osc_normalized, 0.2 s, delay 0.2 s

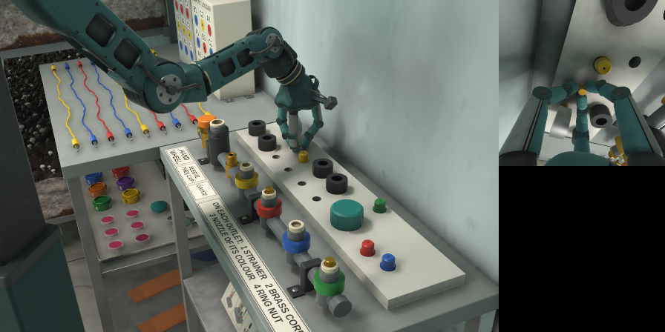R 532 -285 899, 0 0 -100, -54 84 0, 14, tips 0 -15 153, 14 8 153, -13 8 153. Base. Camera -560 -566 1468, 82 30 -48, 32 -95 -5

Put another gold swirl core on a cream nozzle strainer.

[-0.041, 0.010, 0.053, 0.000, 0.000, 0.000, 0.85, 0.000, -0.004, 0.006, 0.009, 0.003, 0.007, -0.008, 0.008, 0.006, 0.000, 0.000, 0.000]
